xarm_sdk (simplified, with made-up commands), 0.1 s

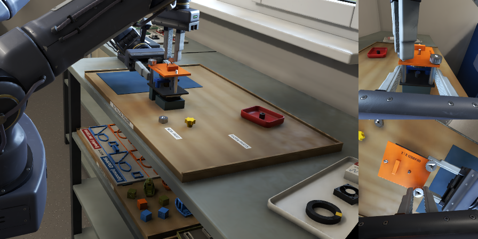R 538 113 129, 0 0 -100, -49 87 0, 19. L 510 116 80, 0 -99 -13, -100 0 0, 65. Camera 37 -844 405, 45 80 -39, 88 -46 8
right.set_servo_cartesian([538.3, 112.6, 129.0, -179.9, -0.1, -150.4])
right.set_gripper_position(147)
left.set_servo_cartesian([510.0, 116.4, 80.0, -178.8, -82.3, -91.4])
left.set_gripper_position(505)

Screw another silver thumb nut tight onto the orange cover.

right.set_servo_cartesian([538.4, 112.3, 125.2, -179.9, -0.1, -150.4])
right.set_gripper_position(0)
left.set_servo_cartesian([510.0, 116.4, 78.5, -178.6, -82.1, -91.6])
left.set_gripper_position(428)
